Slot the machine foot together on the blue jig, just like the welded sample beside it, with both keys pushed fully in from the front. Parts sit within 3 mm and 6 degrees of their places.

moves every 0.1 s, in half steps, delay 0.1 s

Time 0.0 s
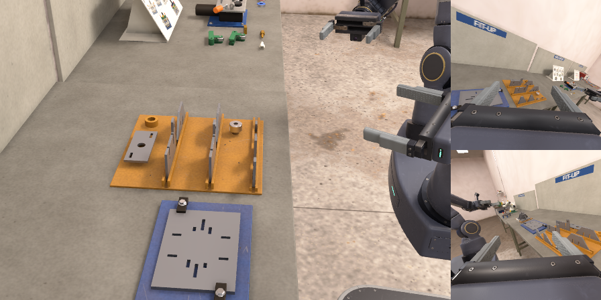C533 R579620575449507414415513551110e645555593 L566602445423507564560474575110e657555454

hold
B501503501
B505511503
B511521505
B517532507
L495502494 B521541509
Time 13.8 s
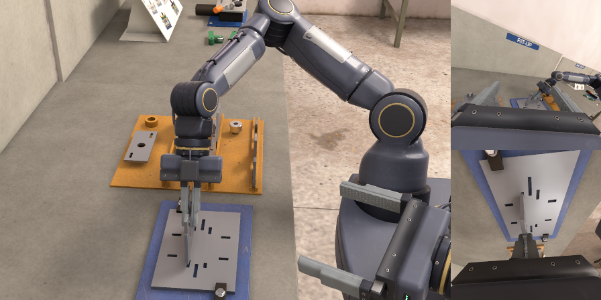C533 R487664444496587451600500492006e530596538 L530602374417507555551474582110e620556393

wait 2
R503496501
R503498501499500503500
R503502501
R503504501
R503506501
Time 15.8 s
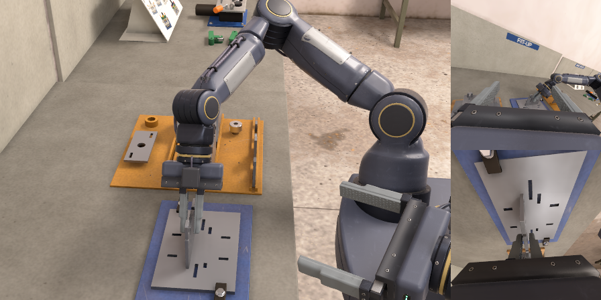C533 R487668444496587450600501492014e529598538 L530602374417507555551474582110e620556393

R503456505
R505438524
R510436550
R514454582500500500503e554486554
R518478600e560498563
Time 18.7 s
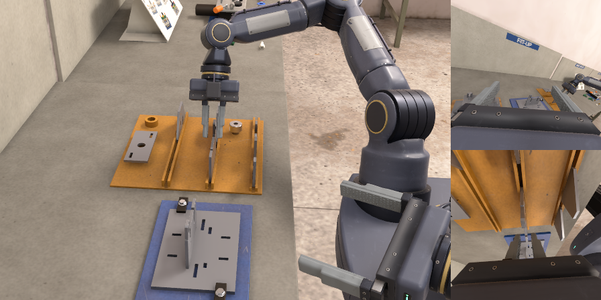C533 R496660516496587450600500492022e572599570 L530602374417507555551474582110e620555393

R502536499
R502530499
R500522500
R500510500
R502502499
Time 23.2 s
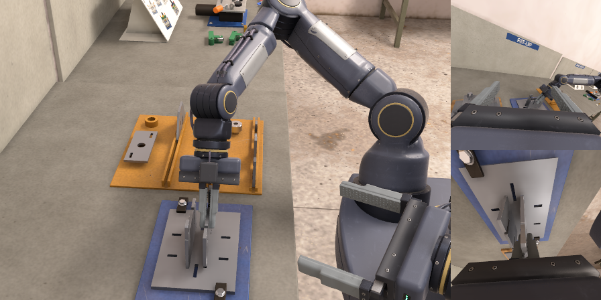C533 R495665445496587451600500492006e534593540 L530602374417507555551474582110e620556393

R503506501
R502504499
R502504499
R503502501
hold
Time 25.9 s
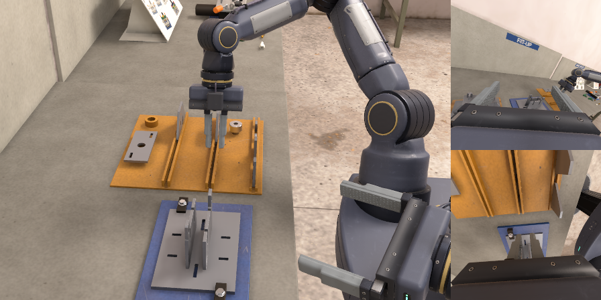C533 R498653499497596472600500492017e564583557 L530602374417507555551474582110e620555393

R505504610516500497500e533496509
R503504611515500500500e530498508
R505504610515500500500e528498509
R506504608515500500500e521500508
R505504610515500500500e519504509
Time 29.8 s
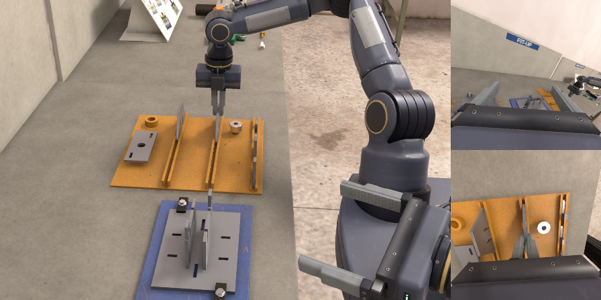C533 R500668560500600500600500492005e575589565 L530602374417507555551474582110e620556393

R499452489502506499500
R497430464500516500500
R496418440500528500500
R496412425500534500500e498454463
R496414420500536500500e497458464
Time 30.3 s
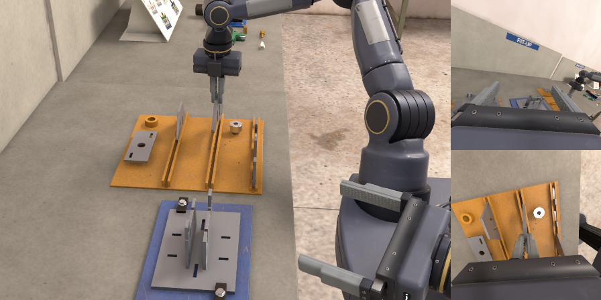C533 R499653552501600500598499478005e575582560 L530602374417507555551474582110e620556393

R495426417500536500500e492464464
R493438409500538500500e485468463
R493460400500538500500e479476468
R493478393500538500500e470484472
R491488385500536500500e463490473
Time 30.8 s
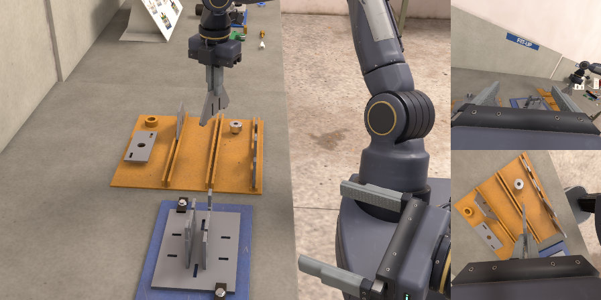C533 R497638528501600500584500446005e572572551 L530602374417507555551474582110e620556393

R492494387500536500500e458494471
R492494387498536501500e453496471
R494494388498536501500e450498468
R494492386500538500500e445500462
R494494386500538500500e442502456
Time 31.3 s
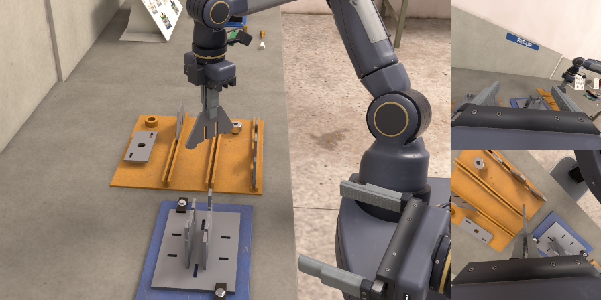C533 R495637498501600500562500422005e561571543 L530602374417507555551474582110e620555393

R492494387498536501500e442504450
R493494389498536501500e444504445
R493494389500536500500e445504437
R494494386500538500500e446506430
R493494389500536500500e450508426
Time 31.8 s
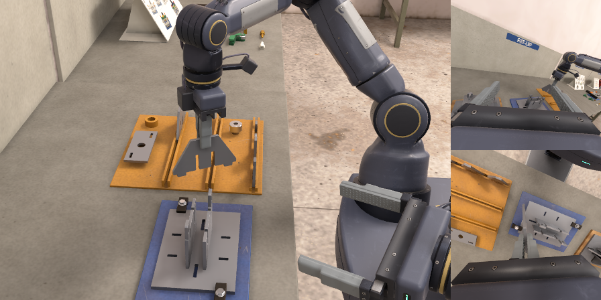C533 R493636469501600500533500406005e545572529 L530602374417507555551474582110e620555393

R493496389499536503500e453510422
R494502391499538503500
R495512403500536500500
R497536437500532500500
R500556476498524501500
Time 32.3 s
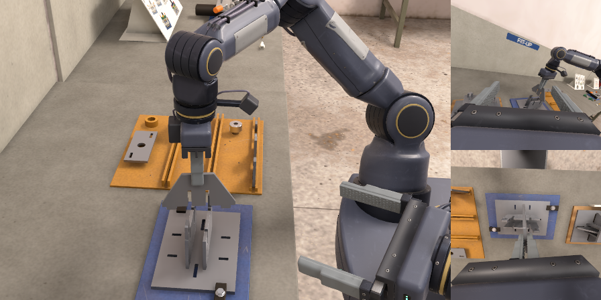C533 R490640440501600501498501400005e532575506 L530602374417507555551474582110e620555393

R502550499498514501500
R503528505
hold
hold
R503496501
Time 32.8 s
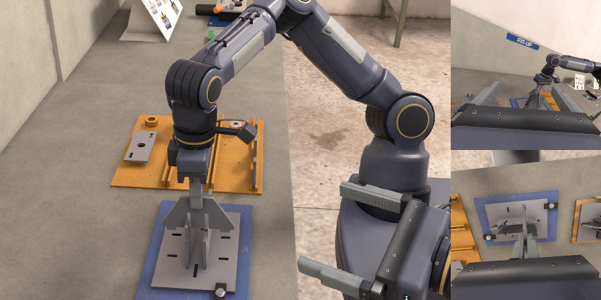C533 R490647440501600500492500400005e531577506 L530602374417507555551474582110e620555393

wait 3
R503496503
hold
R503496503
hold
hold
R502498499502500504500
R500502496
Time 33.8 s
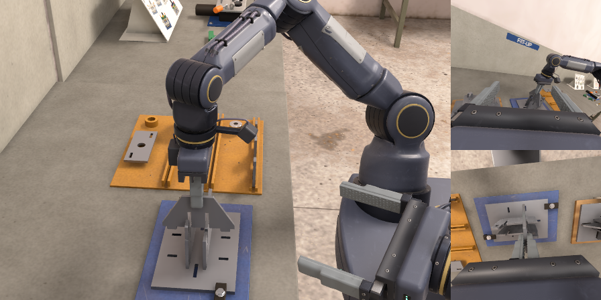C533 R490647440501600500492500400005e531577506 L530602374417507555551474582110e620555393

R501504497
R500508500
R502514504e493510503
R503524501
R503530501
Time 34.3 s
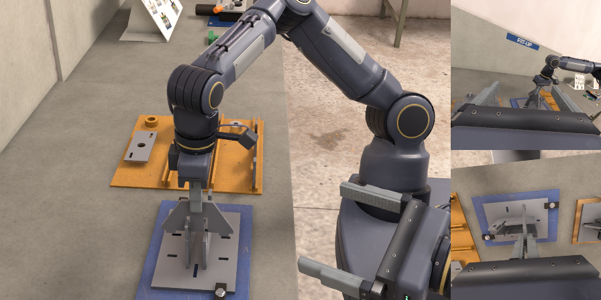C533 R490650440499600501492501400005e530577505 L530602374417507555551474582110e620556393

R503532501
R503534501
R501534502
R503534501
R503530501
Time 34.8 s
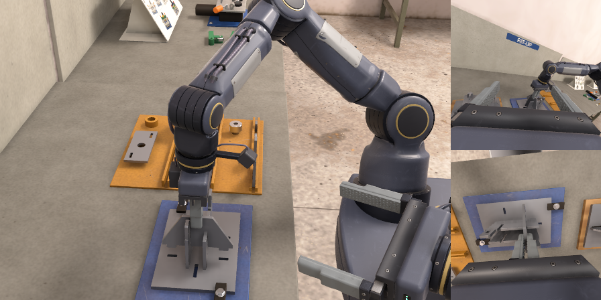C533 R490659440499600501492501400005e528580505 L530602374417507555551474582110e620556393

R503522501
R501514502
R503510501
R503508501
hold
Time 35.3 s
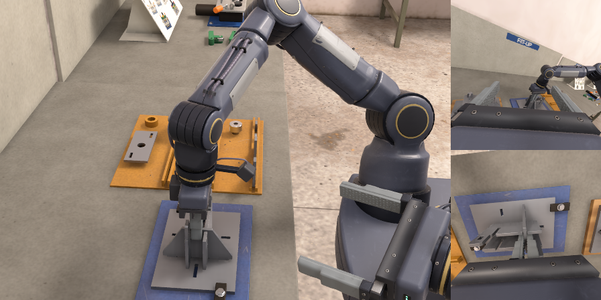C533 R490666440499600501492501400005e526582505 L530602374417507555551474582110e620556393

R503502501
hold
R503502501501500502500
hold
hold
R503504501501500502510
R503504501501500502507
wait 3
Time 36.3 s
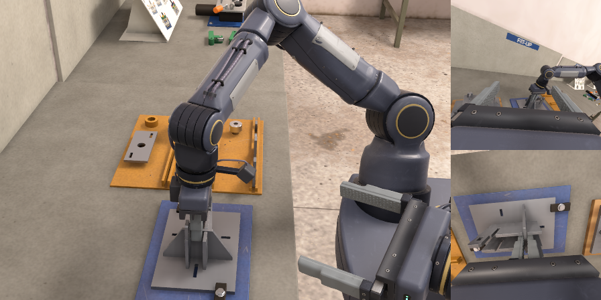C533 R490666440499600501492501400014e526583504 L530602374417507555551474582110e620556393

hold
R501492502
R501468502e504494509
R503442505498498501500
R505432524500492500500
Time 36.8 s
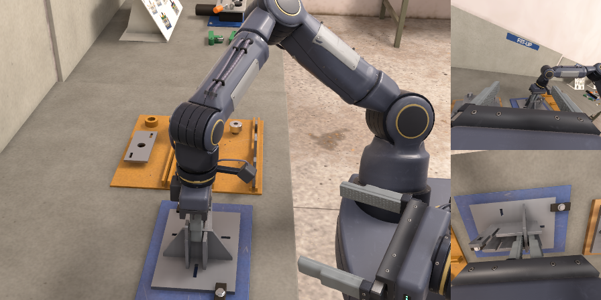C533 R490664440498600501492501400012e526582505 L530602374417507555551474582110e620556393

R507436548500484500503
R507460576499472498500
R509484600499464498500
R509498610500460500500e539494584
R506500609500460500500e541498578
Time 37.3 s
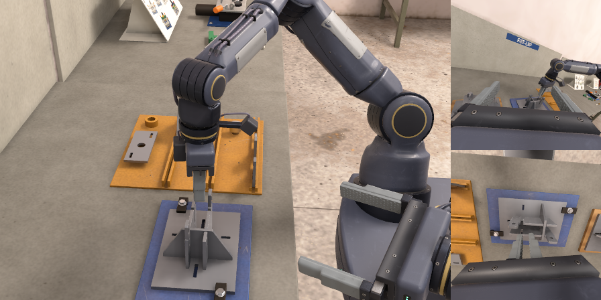C533 R491652455499600500511500401013e535576518 L530602374417507555551474582110e620555393

R499500606500462500500e541502569
R492500607502462499500e540504563
R487502610502460499500e536508558
R484504609502460499500e533510553
R482504610500460500503e532514549
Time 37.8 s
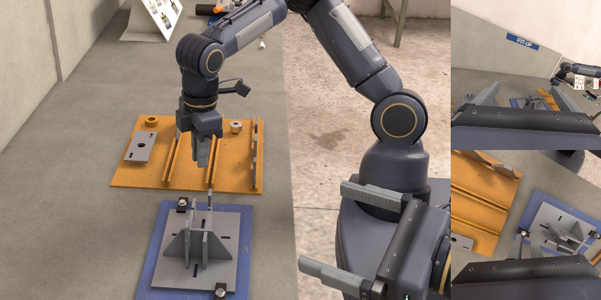C533 R490652483499600500545500411015e545577536 L530602374417507555551474582110e620556393

R482504605500460500500e527516545
R480504609502460499500
R481504606502460499500
R483504607500460500500
R483502607500460500500e517526536
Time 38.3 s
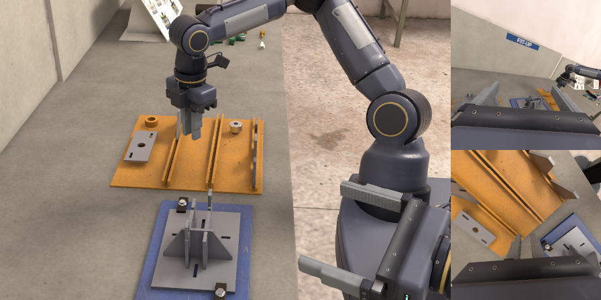C533 R484654511500600500574500433018e552581548 L530602374417507555551474582110e620555393

R481502606503460501500
R481504606503460501503
R483504607500460500500
R483504607500460500500
R481504608502460499500e495540522
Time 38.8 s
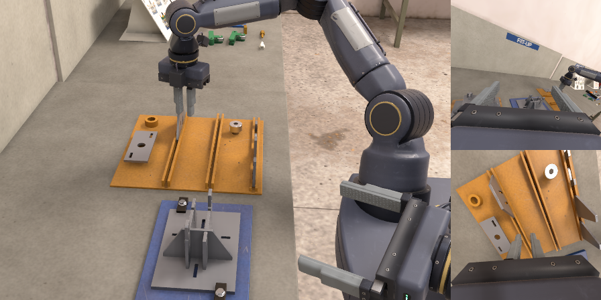C533 R479655540500600499593500463021e555587556 L530602374417507555551474582110e620555393

R483504601503462501500
R487516577500472500500
R494524545500482500500
R498518519
R500504504503498501500
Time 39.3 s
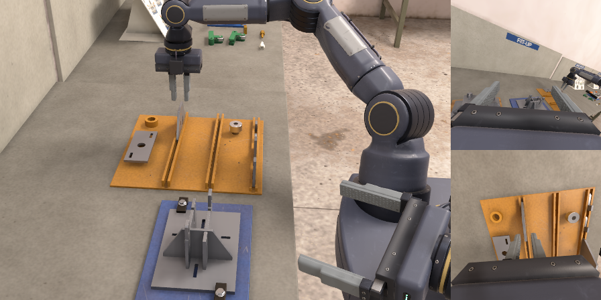C533 R475659562501600499600499491021e553597560 L530602374417507555551474582110e620556393

hold
hold
hold
hold
R500498496
hold
